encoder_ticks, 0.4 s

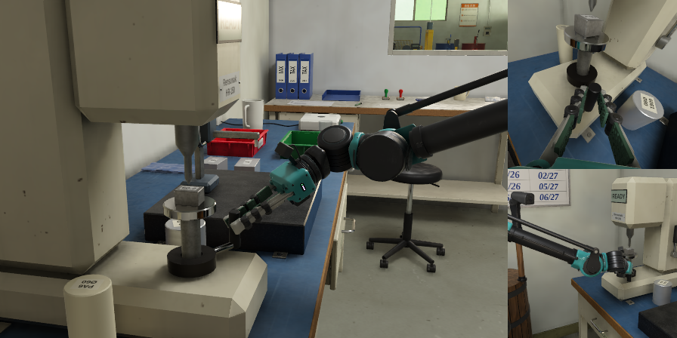R joints -72 5 114 57 59 -72, 233 616 1099, -53 71 -47, 80 60 1, 21. Camera -658 412 1450, 95 18 -26, 19 -98 0
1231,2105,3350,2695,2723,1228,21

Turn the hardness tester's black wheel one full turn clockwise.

1120,1987,3349,2574,2538,1423,0
